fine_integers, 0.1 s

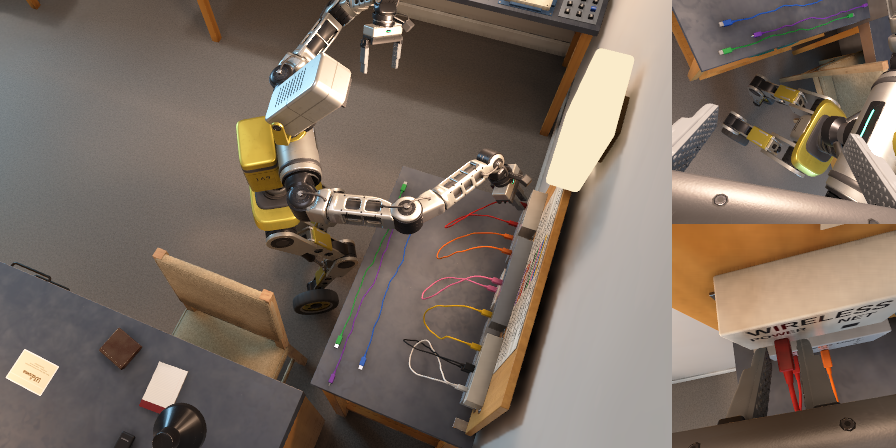R 692 -281 228, 50 -32 -80, -53 -85 1, 24. L 337 130 464, -20 -53 -82, -84 -34 43, 110. Base. Camera 132 -1011 1823, 0 43 -90, 98 -15 -8
69232,-28094,22751,27131,-7770,8928,2385,33678,12993,46444,21754,-13096,1409,11000,0,0,0

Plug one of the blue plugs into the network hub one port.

68969,-28024,23092,27119,-7764,8987,2435,33682,12985,46444,21755,-13096,1410,11000,-7,1,0
